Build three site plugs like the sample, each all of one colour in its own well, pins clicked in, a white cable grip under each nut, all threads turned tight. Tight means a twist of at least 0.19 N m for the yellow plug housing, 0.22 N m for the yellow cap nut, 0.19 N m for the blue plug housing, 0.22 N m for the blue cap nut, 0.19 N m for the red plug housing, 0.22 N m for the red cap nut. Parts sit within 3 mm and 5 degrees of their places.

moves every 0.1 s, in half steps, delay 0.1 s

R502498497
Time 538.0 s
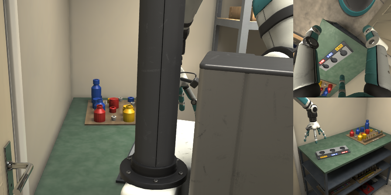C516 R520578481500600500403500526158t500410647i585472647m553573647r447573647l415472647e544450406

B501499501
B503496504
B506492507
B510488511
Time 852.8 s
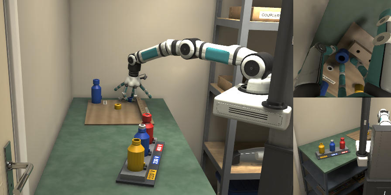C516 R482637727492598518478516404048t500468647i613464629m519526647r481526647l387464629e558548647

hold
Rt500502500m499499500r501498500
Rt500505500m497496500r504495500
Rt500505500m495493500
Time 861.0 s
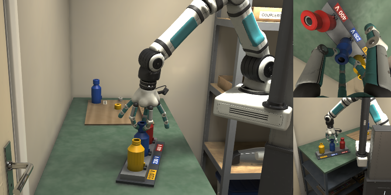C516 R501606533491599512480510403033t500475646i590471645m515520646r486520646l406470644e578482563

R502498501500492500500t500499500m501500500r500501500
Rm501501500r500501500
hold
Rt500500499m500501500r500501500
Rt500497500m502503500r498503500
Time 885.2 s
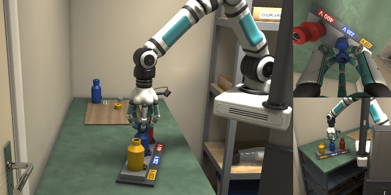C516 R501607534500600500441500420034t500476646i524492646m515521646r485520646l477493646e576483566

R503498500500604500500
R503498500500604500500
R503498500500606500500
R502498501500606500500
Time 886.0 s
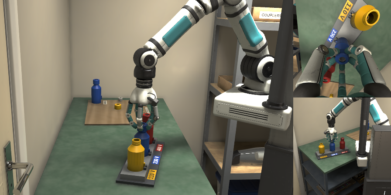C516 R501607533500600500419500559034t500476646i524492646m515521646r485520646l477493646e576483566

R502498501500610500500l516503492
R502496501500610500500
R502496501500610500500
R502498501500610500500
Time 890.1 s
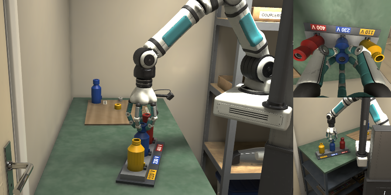C516 R501607534500600500415500447035t500475647i524492647m515521648r484521648l476492647e576483566

R503498500500560500500t500509496i489503495m493490494r508490494l512504494
R503498500500582500500i489504495
R502498501499596502500
R502498501499600502500t500510496i487505494m491490494r508489494l513504494
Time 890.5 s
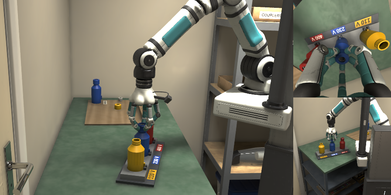C516 R501607533500600500400500492034t500475647i524492646m515519646r486520646l476492646e575483566

R503498500500600500500t500511495i486505493m490488493r509487493l515505493
R503498500500600500500t500512494i484506492m489487492r510485492l516505492
R503498500500600500500
R502498501500600500500m489487491
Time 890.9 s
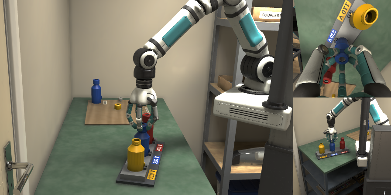C516 R501607533500600500421500561034t500475646i523492646m515520646r485520646l476492646e576483566

R502498501500596500500r510485491
R502498501499582502500
R503496500499570502500t500511495i486505493m490488493r509487492l515504493
R503496500500562500500t500509496i489505495m491491494r507489494l513502494
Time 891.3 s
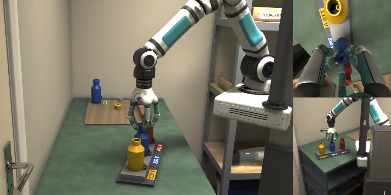C516 R501608533500600500474500596033t500476646i523492646m516519646r486521646l476493646e575483566

R503498500500558500500t500510495i488506493m489490493r507487493l515502493
R502498501500558500500t500511495i486508492m487489492r507484492l516501492
R502498501500560500500t500512494i485509492m485488491r507483491l517500492
R502498501500560500500i486510492m484489491r506482491l518499492
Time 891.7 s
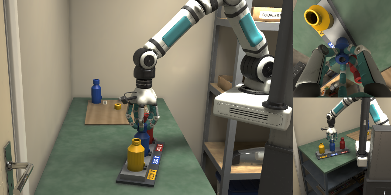C516 R501608533500600500516500599034t500476646i523490646m517518646r488522646l476495646e575483566

R503496500500560500500m483490491r504482491l518498492
R503496500500560500500i488513492r503480491
R503498500499550502500t500511495i489515493m481492491r501479491l519495492
R503496500499530502500
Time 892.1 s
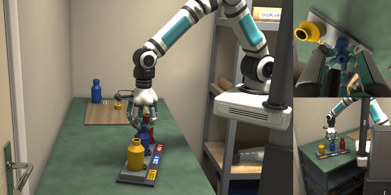C516 R501608534501600500554500584034t500476646i521489645m519516646r490524646l475496646e575483566

Ri490516493m480494492r498477491l520493491
hold
Ri491516493m479495491r498476490l520494491
Ri491513493l520501490
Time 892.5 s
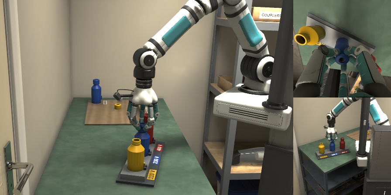C516 R501608534500600500560500580033t500477646i522493645m518516646r489524646l477490646e576483566

R504496498500500500500t500506497i494505497m489496496r501487495l511501495
R504496498500496500500t500501500i499497500m500499500r501499500l500503500
R503496500500494500500t500499500i500497501m501500500r501500500l499502500
Ri500497500m501501500r501500500l499502500
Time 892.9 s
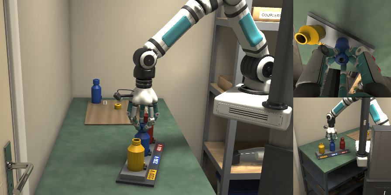C516 R501607533500600500558500581036t500476646i523496646m519517646r488525647l476488647e576483566

Rt500499500i500497500r500500499
Ri501497500m500501500l499501500
Rt500495499i504497499m502504499r497503499l496500499
Rt500495500i505498500m501507500r494502500l494500499
Rt500495500i505498501m499506500r494500500l496500500
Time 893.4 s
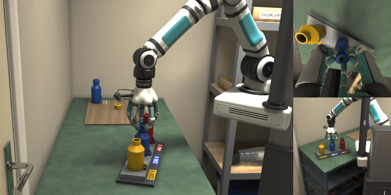C516 R501607533500600500558500582039t500474646i525492646m520519646r487527646l474489647e576483566

Rm498504501l498501500
Rr499498500
R502490501m499501500l500501500
R502474501r500499500
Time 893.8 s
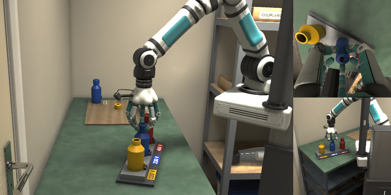C516 R501607533500600500558500582047t500469646i529490647m519525647r482527646l470490646e576483566

R499458517502500501500
R494448551503502502500
R487454586502506504500t500502500i497501500m498498500r501498500l502501500
R482474612504508505500t500504500i496501500m497497500r502496500l504501500
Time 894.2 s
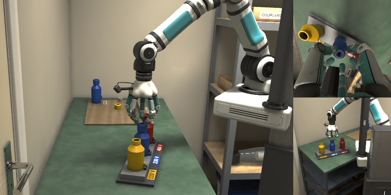C516 R500600538499600501558500581047t500469646i529490647m519525646r482526646l470490646e579480569

R477496624505508506500r502496500
R478510627506508505500t500501500i497501499m498498499r502497499l503501499
R478516627506508505500t500505498i491503496m495493497r505493497l508503497
R478518627505508506500t500501500i500501500m500499500r501500500l501500500
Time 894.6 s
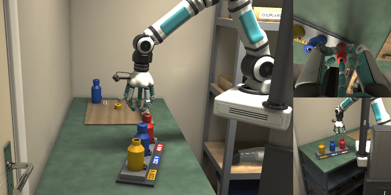C516 R495598563496600503563500578039t500472646i526491646m516522646r484522646l473491646e581478578

R478520627505508506500t500503499i496502499m498497499r503497499l504501499
R479520625505508506500t500498502i504499502m502503502r498503502l497499502
R479520625505508506500t500499501
R479518625507510508500
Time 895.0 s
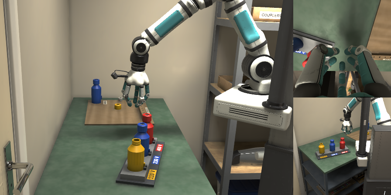C516 R490602590492599507567500574033t500475646i522493645m514519645r486519645l477492645e577479586

R478520627507510508500
R478520627505508509500
R479520625504508508500
R479518625505510506500
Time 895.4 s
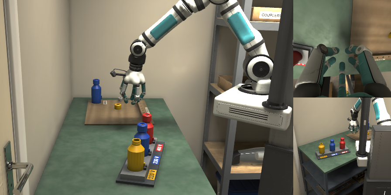C516 R485607617488599511572501569037t500474646i525492646m516522647r484522647l475492647e573483595

R478518627507510508500
R479520625505508509500
R479520625504508508500
R479518625504508508500
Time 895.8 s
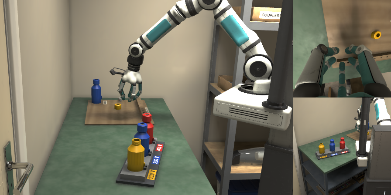C516 R481612644484598515576503564037t500474646i525492646m516522647r484522647l474492647e568489606

R476518626504508508500
R476518626505508509500
R479520625504508508500
R479520625504508508500
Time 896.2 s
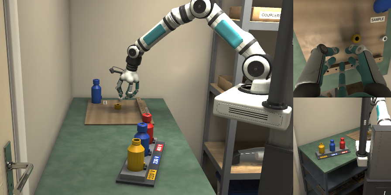C516 R476616671480596518580506560037t500474646i525492646m516522647r484522647l474492647e563499619

R479520625504508508500
R477520624504508508500
R477522624504508508500
R478524620504508508500
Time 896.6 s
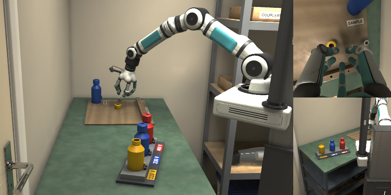C516 R471621698476595521583509555037t500474646i525492646m516522647r484522647l474492647e559513632

R481526607504506508500
R484528586504504505500
R489526560
R496522532
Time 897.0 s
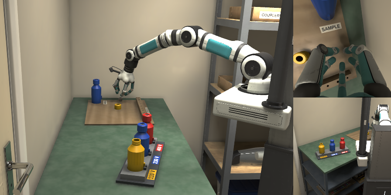C516 R467627721473593524585511552037t500474646i525492646m516522647r484522647l474492647e557535643

R499514514
hold
R501500498
hold
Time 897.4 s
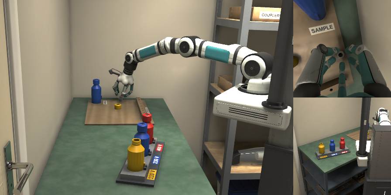C516 R466630726473593524585511551037t500474646i525492646m516522647r484522647l474492647e556545645

hold
hold
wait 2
R502496497
hold
